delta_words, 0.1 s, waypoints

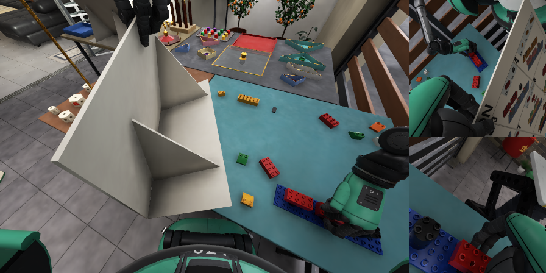R 323 406 36, 1 100 0, -45 1 -90, 30, tips 16 22 124, 24 67 126, 6 67 125, -10 43 56, -22 42 51. L -91 74 243, -15 99 9, -84 -17 51, 0, tips 25 -41 124, 23 -54 127, 5 -43 120, -10 -43 56, -22 -42 51. Base. Head 3 44. Camera 1224, -1 82 57, 100 1 0

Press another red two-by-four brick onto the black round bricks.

R left 7 up 46 away 28 cw 10 open 23t500488500i500515500m500515500r500499504l501498505 L up 1 tipaway 0t483474487i497514495m499509493r500500500l501501501 B500500500 E500496
